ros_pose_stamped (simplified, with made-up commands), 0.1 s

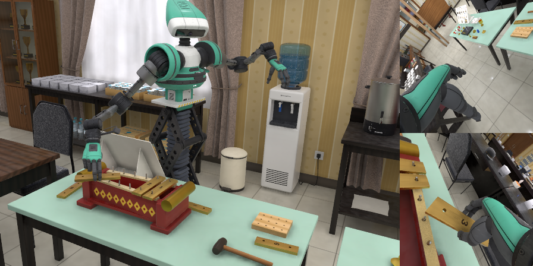R 115 -735 204, 0 0 -100, 74 -67 0, 41, tips 15 20 124, 24 76 125, 6 76 126, -10 44 56, -22 42 51. L 437 298 512, -1 0 -100, -97 24 1, 96, tips 15 12 123, 21 -106 124, 4 -106 125, -13 -107 122, -28 -104 102. Base. Camera 1282 -1666 867, -54 78 -30, 81 58 4
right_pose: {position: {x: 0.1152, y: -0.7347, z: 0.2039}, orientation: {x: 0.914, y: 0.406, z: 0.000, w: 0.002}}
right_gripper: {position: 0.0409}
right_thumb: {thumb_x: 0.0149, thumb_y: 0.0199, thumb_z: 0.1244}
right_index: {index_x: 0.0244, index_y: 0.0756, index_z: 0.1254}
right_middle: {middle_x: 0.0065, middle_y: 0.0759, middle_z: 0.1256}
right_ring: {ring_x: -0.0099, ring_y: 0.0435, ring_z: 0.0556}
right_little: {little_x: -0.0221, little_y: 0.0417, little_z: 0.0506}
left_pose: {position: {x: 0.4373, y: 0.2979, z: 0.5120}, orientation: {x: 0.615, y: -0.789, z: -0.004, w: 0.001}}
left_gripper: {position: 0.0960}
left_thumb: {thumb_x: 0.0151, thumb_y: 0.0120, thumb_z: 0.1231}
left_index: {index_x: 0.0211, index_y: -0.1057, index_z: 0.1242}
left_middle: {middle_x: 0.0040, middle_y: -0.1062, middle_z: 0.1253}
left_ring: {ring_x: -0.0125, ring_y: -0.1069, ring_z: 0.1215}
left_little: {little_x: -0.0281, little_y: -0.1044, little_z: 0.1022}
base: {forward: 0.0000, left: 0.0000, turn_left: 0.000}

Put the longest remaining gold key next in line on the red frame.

right_pose: {position: {x: 0.1309, y: -0.7073, z: 0.2160}, orientation: {x: 0.877, y: 0.481, z: 0.006, w: 0.003}}
right_gripper: {position: 0.0263}
right_thumb: {thumb_x: 0.0189, thumb_y: 0.0570, thumb_z: 0.1110}
right_index: {index_x: 0.0214, index_y: 0.0552, index_z: 0.1205}
right_middle: {middle_x: 0.0056, middle_y: 0.0559, middle_z: 0.1190}
right_ring: {ring_x: -0.0100, ring_y: 0.0428, ring_z: 0.0559}
right_little: {little_x: -0.0218, little_y: 0.0417, little_z: 0.0506}
left_pose: {position: {x: 0.4372, y: 0.2994, z: 0.5119}, orientation: {x: 0.615, y: -0.789, z: -0.003, w: 0.001}}
